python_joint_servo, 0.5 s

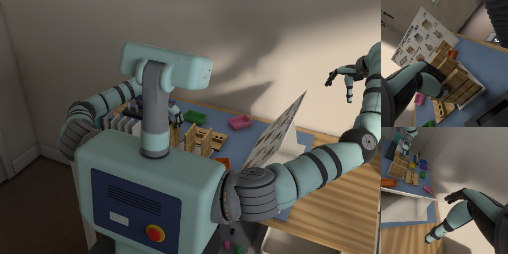R joints 85 60 -30 52 130 -110 -3, 621 -340 1181, 5 7 -100, 64 77 9, 81, tips 13 -10 103, 18 89 104, 3 90 105. L joints 56 52 -37 77 127 -91 -38, 553 215 918, 7 -3 -100, -2 100 -3, 5, tips 12 -32 105, 18 -49 105, 3 -50 105. Torso joints 246. Base. Camera -564 -361 1799, 75 34 -58, 42 -91 2
right.servo_j([1.483, 1.055, -0.519, 0.900, 2.276, -1.922, -0.051])
right.gripper.move(0.081)
right.move_thumb(0.013, -0.010, 0.103)
right.move_index(0.018, 0.089, 0.104)
right.move_middle(0.003, 0.090, 0.105)
left.servo_j([0.985, 0.902, -0.650, 1.345, 2.210, -1.580, -0.669])
left.gripper.move(0.005)
left.move_thumb(0.012, -0.032, 0.105)
left.move_index(0.018, -0.049, 0.105)
left.move_middle(0.003, -0.050, 0.105)
torso.move(0.246)
base.move(0.000, 0.000, 0.000)

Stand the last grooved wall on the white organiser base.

right.servo_j([1.484, 1.054, -0.520, 0.898, 2.275, -1.923, -0.052])
right.move_middle(0.003, 0.089, 0.105)
left.servo_j([1.017, 0.868, -0.675, 1.254, 2.248, -1.631, -0.670])
left.gripper.move(0.000)
left.move_thumb(0.015, -0.046, 0.100)
left.move_index(0.017, -0.039, 0.101)
left.move_middle(0.003, -0.045, 0.103)
